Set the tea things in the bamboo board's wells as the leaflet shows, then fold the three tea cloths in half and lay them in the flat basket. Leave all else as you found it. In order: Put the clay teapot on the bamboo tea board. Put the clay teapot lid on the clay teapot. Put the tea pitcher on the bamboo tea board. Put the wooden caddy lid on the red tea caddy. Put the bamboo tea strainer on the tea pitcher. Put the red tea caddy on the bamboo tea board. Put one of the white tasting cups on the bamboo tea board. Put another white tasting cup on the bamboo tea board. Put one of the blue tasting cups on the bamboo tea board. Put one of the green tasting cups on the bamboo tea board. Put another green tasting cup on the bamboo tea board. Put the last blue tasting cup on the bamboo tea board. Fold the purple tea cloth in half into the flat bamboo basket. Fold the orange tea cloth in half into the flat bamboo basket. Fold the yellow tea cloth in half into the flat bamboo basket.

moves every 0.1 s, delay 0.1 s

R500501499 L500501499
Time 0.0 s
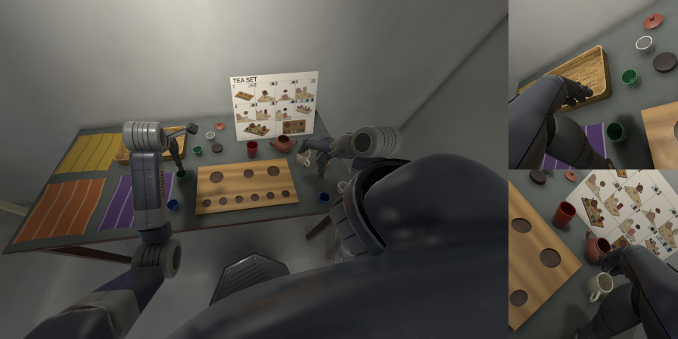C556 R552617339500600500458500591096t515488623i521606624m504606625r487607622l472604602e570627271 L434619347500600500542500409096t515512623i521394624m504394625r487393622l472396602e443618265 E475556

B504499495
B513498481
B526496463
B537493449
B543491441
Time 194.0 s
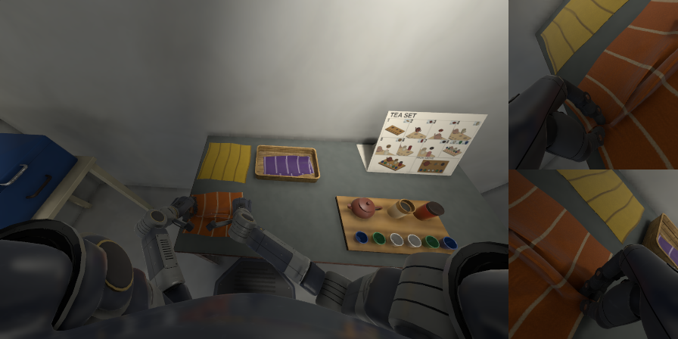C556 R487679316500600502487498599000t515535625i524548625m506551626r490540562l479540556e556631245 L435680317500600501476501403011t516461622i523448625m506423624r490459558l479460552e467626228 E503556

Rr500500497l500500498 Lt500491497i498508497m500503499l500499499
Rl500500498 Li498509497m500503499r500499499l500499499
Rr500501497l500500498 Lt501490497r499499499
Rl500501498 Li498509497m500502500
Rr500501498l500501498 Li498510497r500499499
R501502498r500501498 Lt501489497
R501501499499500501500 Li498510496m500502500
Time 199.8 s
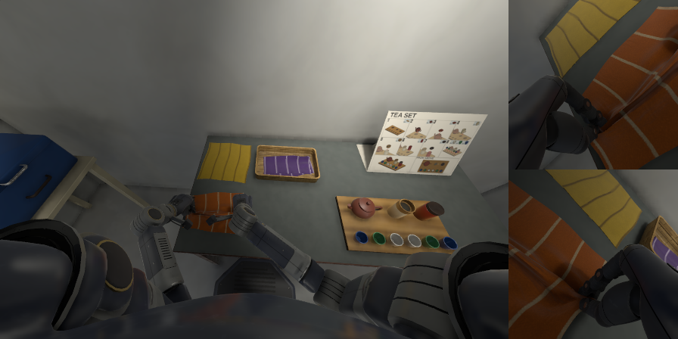C556 R488673318500600500487500599000t517536625i525549625m509551626r490542556l478541551e555631246 L436674317500600500476500403000t511452621i524451625m506435622r490457556l478459551e467626228 E503556

R500484499 L500484502
R500481500i496488495 L500481502
R500480501 L500480502
R501480500 L500479502
R501479500i498487495 L500478503
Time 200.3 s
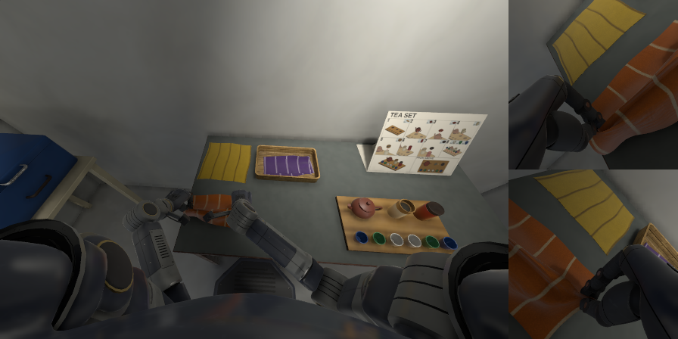C556 R487663318499600500487500599000t516536625i522550626m508550626r490543556l478542551e553631248 L436664318500600500476500403000t512447619i523454624m506435622r490457556l478459551e465627230 E503556

R500479500 L500478503
R500480500 L500479502
R500480500 L500479502
R501480500 L501479502
R501480500 L501479502
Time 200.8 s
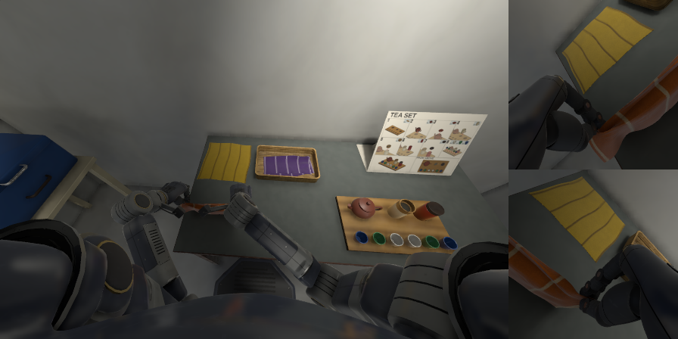C556 R487651318500600500487500599000t517536625i523549625m508550626r490543556l478542551e550631251 L436651320500600500476500403000t512447619i523455624m506435622r490457556l478459551e461629234 E503556

R500483500 L500483502
R500488499e492499502 L500488501
R500494499 L500493500
L500498500
hold
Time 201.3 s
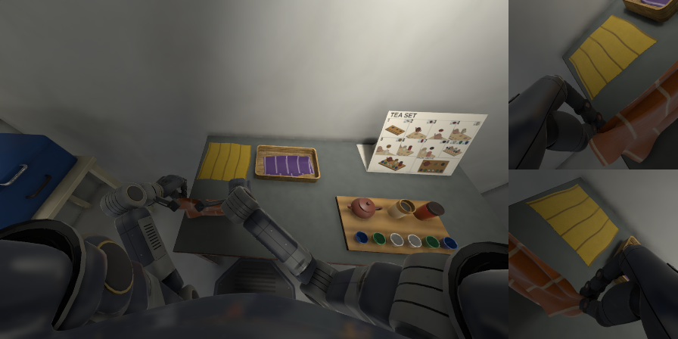C556 R487644318500600499487501599000t517536625i523549625m508550626r490543556l478542551e547630252 L436644321500600500476500403000t512447619i522457623m506435622r490457556l478459551e459630238 E503556

Li498506497
Lt503511506i502496502m500498503r500502510l501502509
Lt503509506m500500503
Lt503509505i501493502m500501502
Lt503505502m500504500
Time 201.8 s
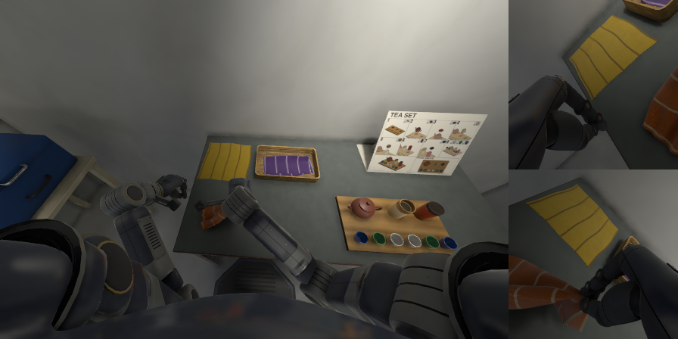C556 R487644318500600500487500599000t517536625i523549625m508550626r490543556l478542551e547630252 L436644321500600500476500403000t512452623i524454624m506434625r490460565l479461559e459630238 E503556

Lm500505500
Lm500505500
Lm500505500
Li501496501m500505500
Lt503503501i502496501m500505500
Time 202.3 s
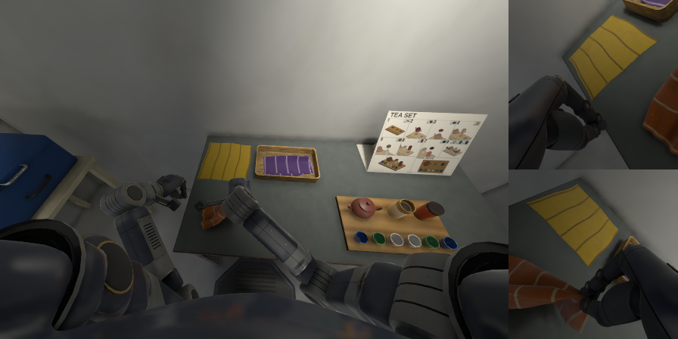C556 R487644318500600500487500599000t517536625i523549625m508550626r490543556l478542551e547630252 L436644321500600500476500403000t511454623i523454624m506441625r490459566l479461560e459630238 E503556

Lm500505500
Lm500506500
Lt503500500i501496501m500503499
Lr500500499l500500499
Ll500500498
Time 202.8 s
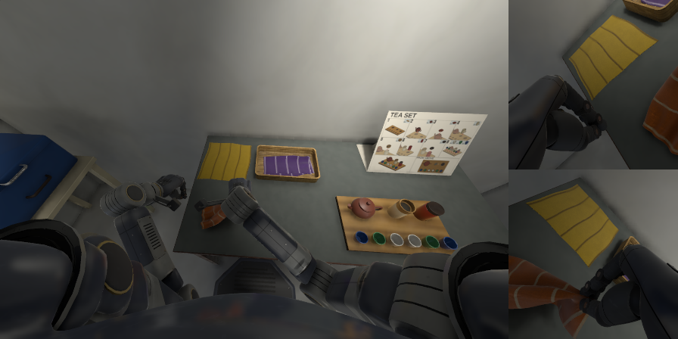C556 R487644318500600500487500599000t517536625i523549625m508550626r490543556l478542551e547630252 L436644321500600500476500403000t512456624i523455624m507445626r490459566l479461560e459630238 E503556

Lt503498499r500500498
Lm500503498r500500498l500500498
Li502496501r500500498l500500498
R501500500 Lt502499500i502494502r500500498
R500495500501500500500 L500500501501502499500t502506501i504488503m500497500r499500500
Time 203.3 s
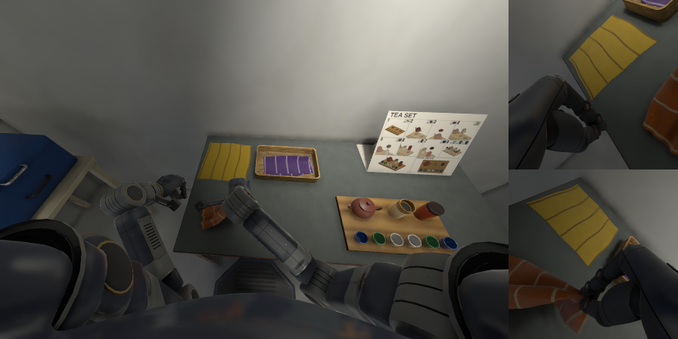C556 R487644318500600500487500599000t517536625i523549625m508550626r490543556l478542551e547630252 L436644321500600500476500403000t512455623i523455624m507445625r490459563l479461557e459630238 E503556

R500489501502500500500 L500499502502504499500t502519502i504477504m500486501r500500502l500500502
R500482502503499501500 L500498504504506498500t502527501i502472501m500481500r500500502l501501502
R500477503504499501500 L499497506505508498500t501522500i501477499m499483500r500500502l500500502
R500474504504499500500 L499496508506511497500i499487497r500500502l500500502
R500474504504499500500 L499496510507513496500i499494499m500496500
